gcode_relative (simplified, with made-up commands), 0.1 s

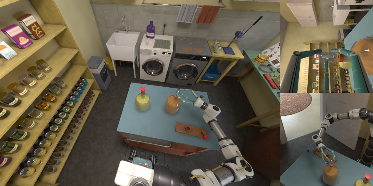R 672 -199 304, 45 89 -3, -48 21 -85, 43, tips 0 -26 200, 23 12 199, -28 17 200. Base. Camera 54 7 1068, 56 15 -82, 24 -97 -1

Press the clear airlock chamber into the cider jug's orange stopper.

G91 G1 X0.0 Y-0.1 Z-1.5 A0.0 B0.0 C0.0 S41.7
